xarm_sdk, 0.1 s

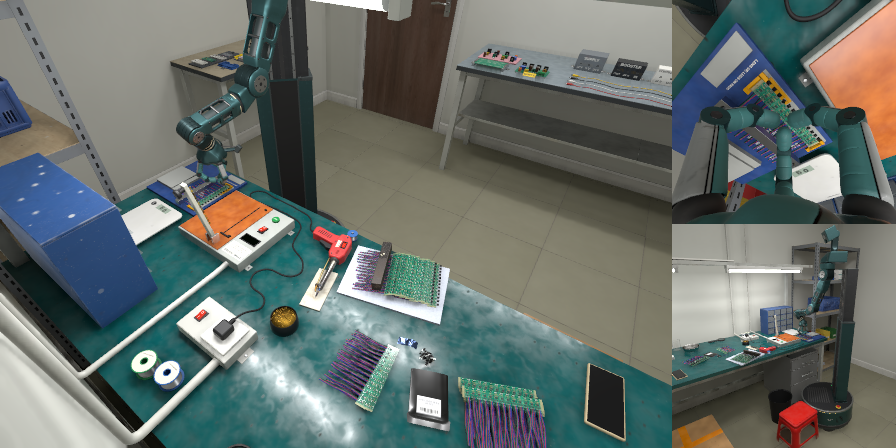R 261 -279 819, 0 0 -100, 90 -43 0, 11, tips 0 -14 136, 12 7 137, -12 7 137. Base. Camera 1396 -67 1560, -74 14 -66, 19 98 0
arm.set_servo_cartesian([260.9, -278.8, 818.8, 180.0, 0.0, 64.4])
arm.set_gripper_position(63)
arm.move_thumb(0.0, -13.8, 136.2)
arm.move_index(11.9, 6.8, 136.6)
arm.move_middle(-11.9, 6.9, 136.7)
base.move(0.0, 0.0, 0.0)

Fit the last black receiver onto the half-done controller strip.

arm.set_servo_cartesian([261.3, -279.7, 807.5, 180.0, 0.0, 47.0])
arm.set_gripper_position(51)
arm.move_thumb(0.0, -12.8, 135.7)
arm.move_index(11.4, 6.1, 136.6)
arm.move_middle(-11.4, 6.2, 136.8)
base.move(0.2, 0.0, 0.0)
